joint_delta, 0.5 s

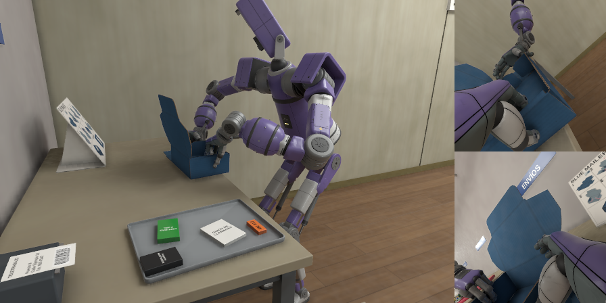R joints 43 81 -65 109 47 45 77, 403 -207 880, 16 97 -18, 95 -10 31, 96, tips 15 -27 114, 21 119 116, 4 120 117, -11 117 116. L joints 66 34 -45 112 -105 71 133, 442 15 847, 19 -14 -97, 13 98 -12, 9, tips 15 -35 123, 23 -59 124, 6 -59 124, -10 -44 56. Torso joints 385. Base. Camera 1020 978 1230, -53 -80 -29, -83 56 -1

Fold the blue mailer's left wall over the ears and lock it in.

R500499500501503498500500t501500500i500500500m500500500r498499501 L517492485507476520524491t503472488i498510497m499510495r500501500 B500500500
